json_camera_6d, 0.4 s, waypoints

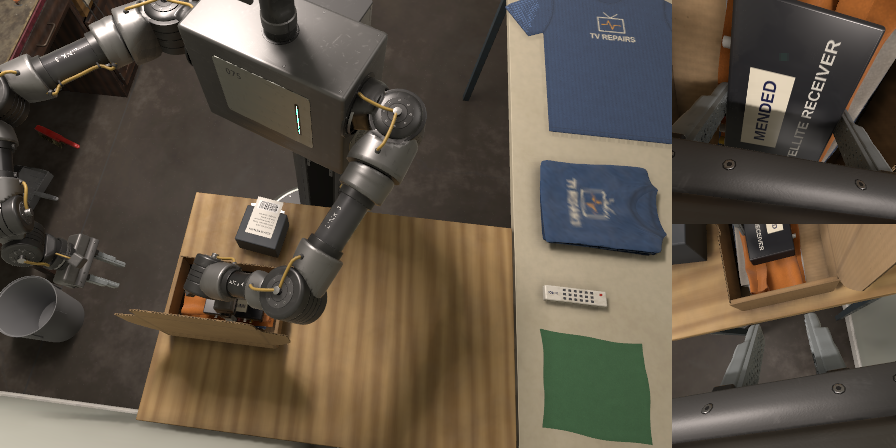R -521 119 1113, 55 38 74, -12 92 -38, 40. L -271 206 1279, 0 38 92, 12 -92 38, 94. Base. Camera 1295, 1 -39 -92
{"right": {"position": [-0.521, 0.119, 1.113], "rotation": [0.828, -0.119, -0.548, -0.122, 0.915, -0.384], "gripper": 0.040}, "left": {"position": [-0.271, 0.206, 1.279], "rotation": [-0.993, -0.113, 0.044, 0.121, -0.917, 0.381], "gripper": 0.094}, "base": [0.000, 0.000, 0.000]}

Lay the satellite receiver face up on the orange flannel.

{"right": {"position": [-0.521, 0.119, 1.113], "rotation": [0.828, -0.119, -0.548, -0.122, 0.916, -0.383], "gripper": 0.040}, "left": {"position": [-0.272, 0.206, 1.279], "rotation": [-0.993, -0.113, 0.044, 0.121, -0.917, 0.381], "gripper": 0.108}, "base": [0.000, 0.000, 0.001]}
